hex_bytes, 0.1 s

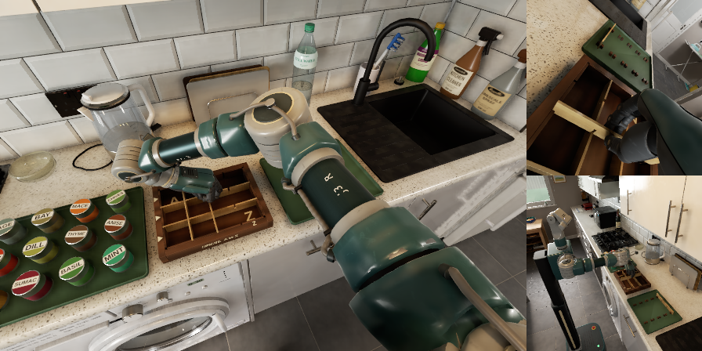R -155 542 397, 8 100 1, 95 -8 30, 1, tips 15 40 124, 24 56 125, 6 57 125, -10 42 57, -21 41 52. Base. Head -20 49. Camera 1507, 0 75 66, 100 0 0

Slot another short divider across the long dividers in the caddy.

7FE7F982A800800800FEE800800800800800800800800800800800800800800800800800800800800
